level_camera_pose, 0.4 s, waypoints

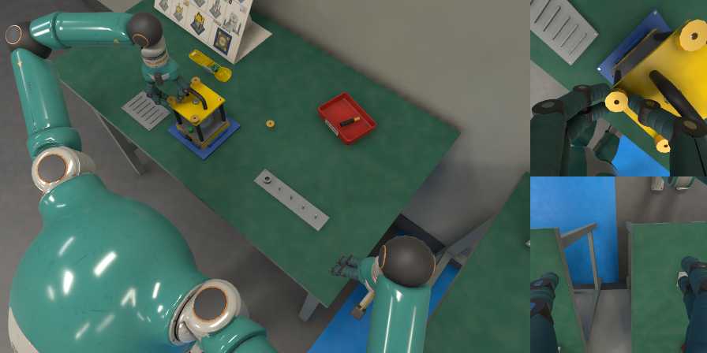R 184 764 138, 0 100 1, -76 -1 65, 126, tips 0 -75 146, 12 74 147, -12 74 147. L -272 815 657, 0 100 0, 100 0 4, 18, tips 0 18 145, 12 -17 146, -12 -17 146. Base. Camera 968, -2 89 46, 100 2 0
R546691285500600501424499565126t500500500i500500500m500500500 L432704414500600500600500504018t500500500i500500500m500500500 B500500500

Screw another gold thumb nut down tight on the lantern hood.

L432704414500600500582500442001t500484494i500511496m500513495
